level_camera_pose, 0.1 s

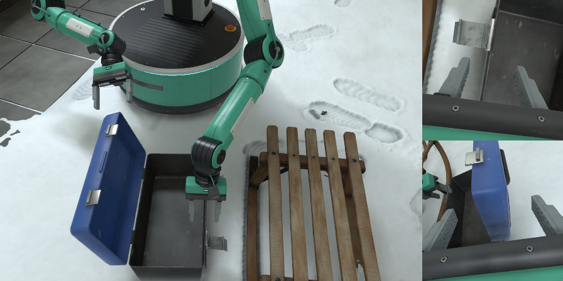R -300 747 809, 10 39 -91, -97 26 0, 100. L -14 908 501, -5 92 -40, -100 -5 1, 60. Camera 1076, 0 75 66, 100 -1 0
R425687452510539409403526500100 L497727375495592460400495501060

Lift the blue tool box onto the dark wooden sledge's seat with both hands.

R425688450510539408403525500100 L497729375
